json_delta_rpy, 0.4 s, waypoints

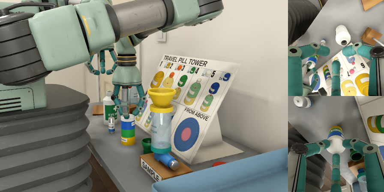R 385 1 102, 0 0 -100, 31 -95 0, 30, tips 0 -22 145, 20 12 146, -21 12 146. L 405 199 199, 0 0 -100, 45 89 0, 28, tips 0 22 132, 19 -11 132, -19 -11 132. Base. Camera -51 -686 340, 57 79 -22, 81 -59 0

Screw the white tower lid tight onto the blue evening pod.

{"right": {"position": {"x": -0.2, "y": 0.1, "z": -15.1}, "rotation": {"roll": 0.0, "pitch": 0.4, "yaw": -65.7}, "thumb": {"thumb_x": 0.0, "thumb_y": -0.6, "thumb_z": 1.2}, "index": {"index_x": -1.1, "index_y": -1.6, "index_z": -0.5}, "middle": {"middle_x": 1.0, "middle_y": -0.9, "middle_z": 1.2}}, "left": {"position": {"x": 0.5, "y": 0.0, "z": -0.1}, "rotation": {"roll": 0.1, "pitch": 0.0, "yaw": 0.0}, "thumb": {"thumb_x": 0.0, "thumb_y": -0.1, "thumb_z": 0.0}, "index": {"index_x": -0.5, "index_y": -0.5, "index_z": 0.2}, "middle": {"middle_x": 0.1, "middle_y": 0.1, "middle_z": -0.2}}}
